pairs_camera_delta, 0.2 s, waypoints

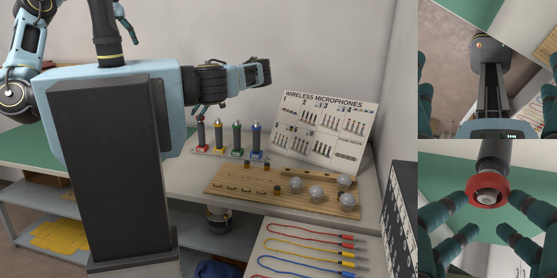R -54 -119 1427, -46 65 61, -29 53 -79, 36, tips 18 -25 131, 19 27 131, -19 17 129, -19 -16 129. L -335 -355 1109, 6 91 40, 99 -11 11, 112, tips 19 66 131, 19 -66 131, -19 -66 131, -19 66 131. Base. Camera 1441, -6 -91 -40

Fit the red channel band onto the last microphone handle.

R: position x=-2 y=+2 z=+3 rotation rx=-6.9 ry=+1.5 rz=-2.4 grip=-15 thumb thumb_x=+0 thumb_y=+8 thumb_z=-2 index index_x=+0 index_y=-13 index_z=-3 middle middle_x=+0 middle_y=-2 middle_z=+0 ring ring_x=+0 ring_y=+2 ring_z=+0 | L: position x=-1 y=+0 z=+0 rotation rx=+0.0 ry=+0.0 rz=-0.1
